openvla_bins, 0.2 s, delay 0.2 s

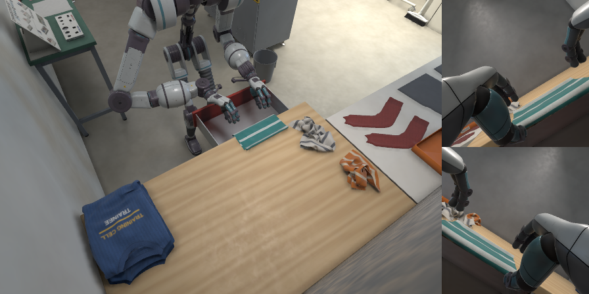R 63 -148 1463, 45 87 21, 40 1 -91, 56, tips 21 20 153, 30 96 155, 6 96 155. L 233 -233 1516, 31 94 16, -28 -7 96, 56, tips 21 -20 153, 30 -96 155, 6 -96 154. Base. Camera 1971, 0 -56 -83

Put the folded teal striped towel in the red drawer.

134 143 132 125 130 127 120 128 128 128 128 128 128 128 128 128 133 142 133 125 129 127 120 128 128 128 128 128 128 128 128 128 128 128 128
